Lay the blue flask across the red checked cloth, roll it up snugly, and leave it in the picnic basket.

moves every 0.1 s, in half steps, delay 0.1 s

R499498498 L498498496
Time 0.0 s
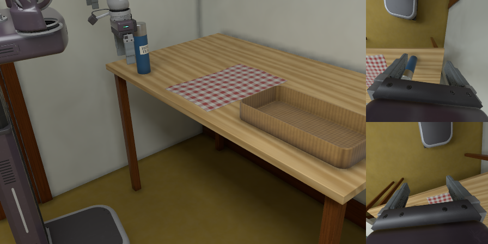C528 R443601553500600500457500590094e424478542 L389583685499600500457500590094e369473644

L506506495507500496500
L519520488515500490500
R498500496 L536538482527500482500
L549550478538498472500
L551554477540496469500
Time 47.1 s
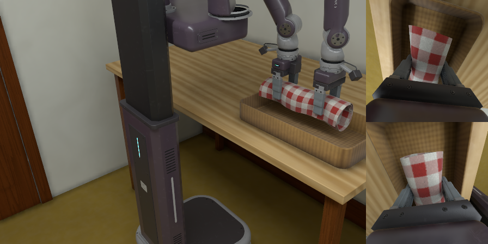C528 R600642513499600499422499438069e586518517 L574643545500600501578500562069e537532568

R501550506 L499550494
R499540507 L499542494
R498532505 L499534494
R498524505 L499524494
R501514506 L499514494
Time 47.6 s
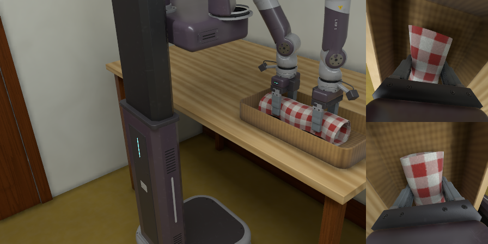C528 R600655513499600500421499438069e588530517 L574656545500600501579500562069e538543568

R501508506 L499508494
L499502494
hold
hold
R499496507501508497522e491500504 L497496495498508501521e498506501
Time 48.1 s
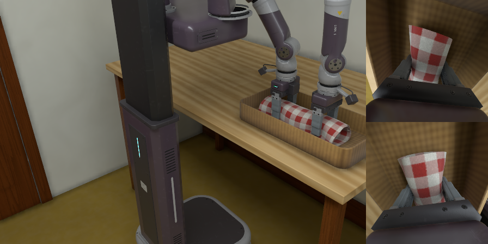C528 R600657513499600499422499438069e588531517 L575657545500600501578499562069e538545568

R499492507 L497492495
R498490505 L499492498
R496490502 L499490503
R497480499 L499478503
R497462499 L498462501
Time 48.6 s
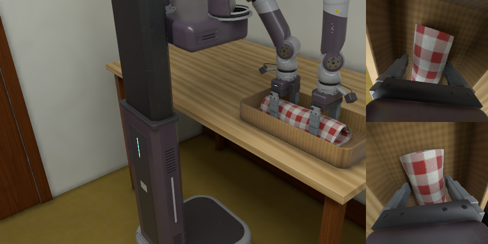C528 R600655514500600500420500440091e586529517 L574656544500600500580500559090e537543568

R498438501 L498438501
R496418502 L496418502
R496404502 L496402502
R496400502 L496398502500500500500
R498418501 L496416502
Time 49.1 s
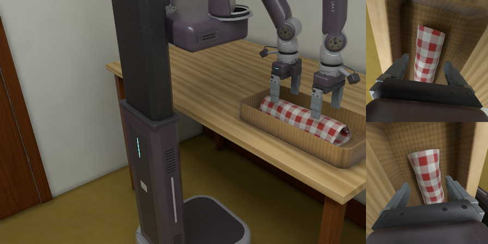C528 R600635514501600500419501441091e580509519 L575636544500600500581500559090e536522569

R497444499 L496444502
R499472498 L498472501
hold
hold
R499498503 L498498501
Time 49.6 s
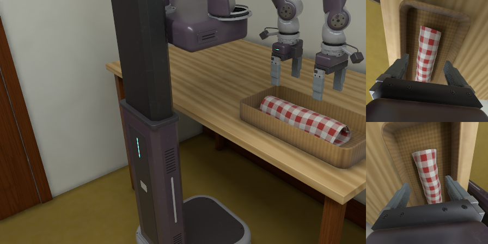C528 R600626513500600500419500441091e577502520 L575626544500600500581500559090e534517570

hold
hold
L497498504
R498498505 L498498505
hold
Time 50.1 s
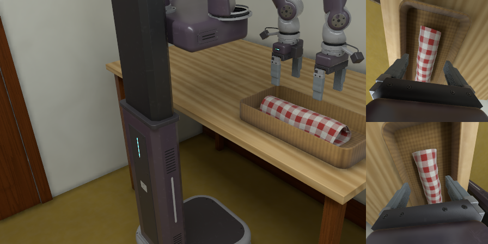C528 R600625514500600500420500441091e578502520 L575626544500600500581500559090e535516570

hold
L496500502
hold
hold
hold
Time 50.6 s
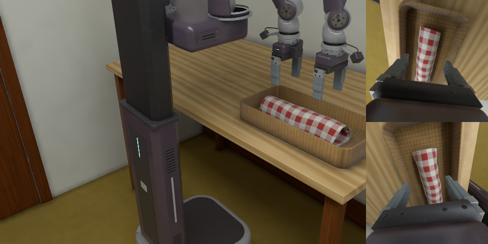C528 R600625514500600500420500441091e578502520 L575626545500600500581500559090e535516570

hold
hold
hold
hold
hold
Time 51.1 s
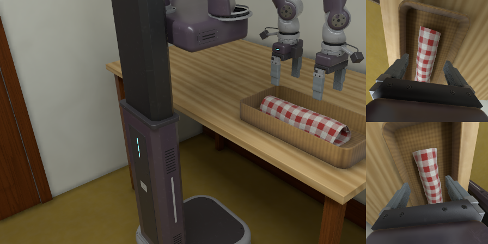C528 R601625514500600500420500441091e578502520 L575626545500600500581500559090e535516570

hold
hold
hold
hold
hold
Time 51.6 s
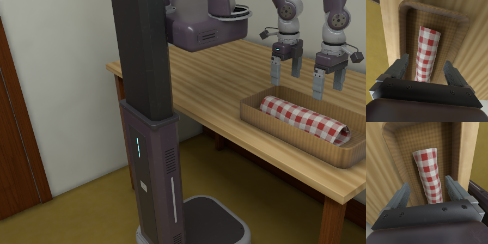C528 R600625514500600500420500441091e578502520 L575626545500600500581500559090e535516570

done
